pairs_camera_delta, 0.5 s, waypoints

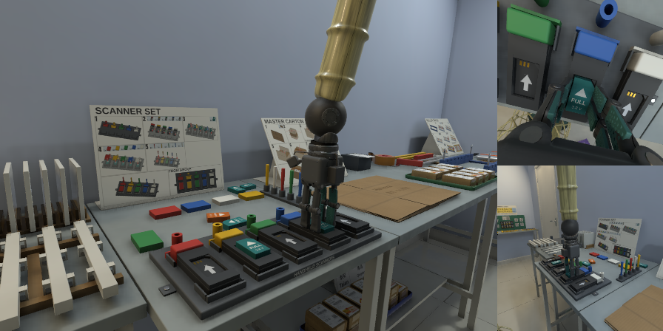R 159 122 666, -2 98 19, 80 -10 60, 39. Base. Camera 297, 2 -98 -19

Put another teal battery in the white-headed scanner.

position x=-4 y=-19 z=-5 rotation rx=-0.1 ry=+0.0 rz=+0.0 grip=+10 | base forward=+0 left=+0 turn_left=+0.0
